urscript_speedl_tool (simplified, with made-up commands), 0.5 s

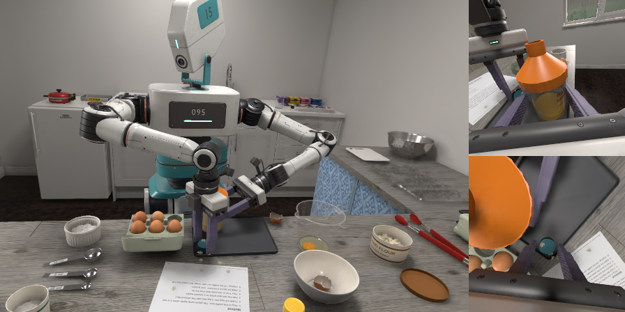R -43 513 700, 1 100 1, 64 0 -77, 53. L -35 476 807, -83 34 -45, -48 0 88, 80. Base. Camera 537, 3 34 94, 100 -8 0

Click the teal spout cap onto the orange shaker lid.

right: speedl(in_tool([0.000, 0.000, 0.000, 0.00, 0.00, 0.00]), a=5)
right: rq_move(218)
left: speedl(in_tool([0.000, 0.000, 0.000, 0.00, 0.00, 0.00]), a=5)
left: rq_move(127)
set_base([0.000, 0.000, 0.000])
